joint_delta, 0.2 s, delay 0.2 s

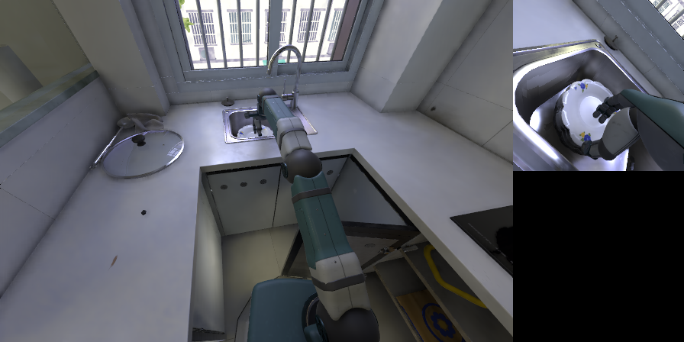R joints -18 57 33 60 0, 767 246 774, -11 -4 -99, 94 31 -11, 45, tips 15 17 124, 24 77 125, 6 77 125. Torso joints 319. Base. Head 6 46. Camera 20 181 1273, 69 7 -72, 10 -100 0

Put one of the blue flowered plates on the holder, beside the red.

R500505498501501499t500500500i500500500 B500500500 E499500
